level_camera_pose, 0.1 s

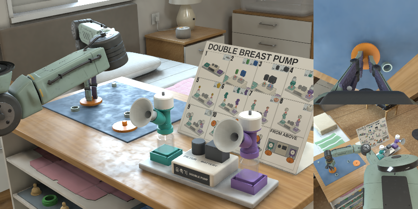R -277 594 1693, 0 100 0, -20 0 -98, 13. Base. Camera 634, -2 35 93, 100 5 0
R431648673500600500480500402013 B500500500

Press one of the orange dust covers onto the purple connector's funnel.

R433638668503600503480503402007
